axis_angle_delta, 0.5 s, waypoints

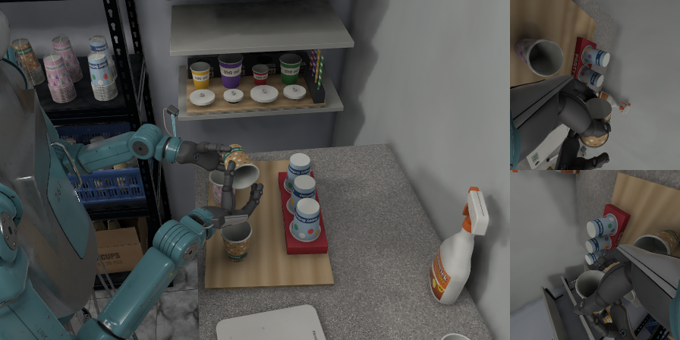R 489 -37 1135, 57 72 40, 58 0 -82, 87, tips 15 -4 125, 21 98 126, 4 98 126. L 491 44 1133, 59 -69 41, -58 -2 82, 48, tips 15 -15 125, 21 -77 125, 4 -78 126. Base. Camera 263 -729 1812, 25 70 -67, 94 -33 1

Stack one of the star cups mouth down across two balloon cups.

right position: -0.1 -6.1 0.0; rotation: 0.58 0.10 -0.81 2.7; gripper: 8.8; thumb: 0.0 0.0 0.0; index: 0.0 0.0 0.0; middle: 0.0 0.1 0.0
left position: 2.9 1.4 0.8; rotation: 0.99 -0.09 -0.09 20.4; gripper: 3.3; thumb: -0.1 -0.3 0.0; index: 0.0 0.2 0.0; middle: 0.0 0.2 0.0
